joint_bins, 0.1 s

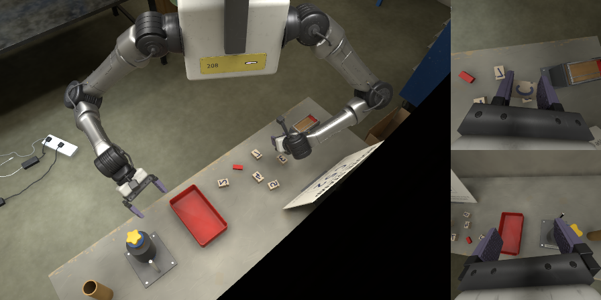R joints -7 51 -5 122 -112 53 -23, 433 -297 318, 53 56 -64, 72 -69 0, 94. L joints 19 51 -74 118 -103 84 -107, 138 198 153, -69 -17 -70, -23 97 0, 43. Torso joints 551. Base. Camera 844 -114 1251, -52 6 -85, 11 99 0

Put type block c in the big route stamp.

128 128 128 128 128 128 128 255 132 129 121 134 123 141 119 90 128 128 128 128
